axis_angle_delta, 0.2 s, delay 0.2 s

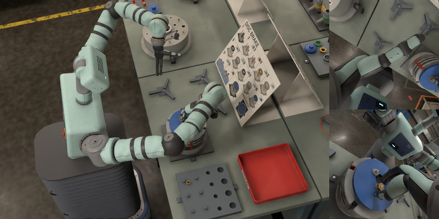R 495 -130 1028, 0 0 -100, -94 34 0, 29, tips 13 19 105, 18 60 105, 4 59 105. L 419 112 1112, -21 -89 -41, 9 -44 89, 71, tips 101 -4 42, 19 -89 104, 4 -85 108. Base. Camera 246 -1158 2545, 8 59 -80, 97 -23 -7

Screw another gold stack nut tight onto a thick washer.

right position: 0.0 0.0 1.6; rotation: 0.46 -0.72 -0.52 0.5; gripper: 3.0; thumb: 0.0 0.0 0.0; index: 0.0 0.0 0.0; middle: 0.0 0.2 0.0
left position: 0.0 0.0 0.0; gripper: 7.1; thumb: 0.0 0.0 0.0; index: 0.0 -0.1 0.0; middle: 0.0 -0.1 -0.1
base: 0.0 0.0 0.0
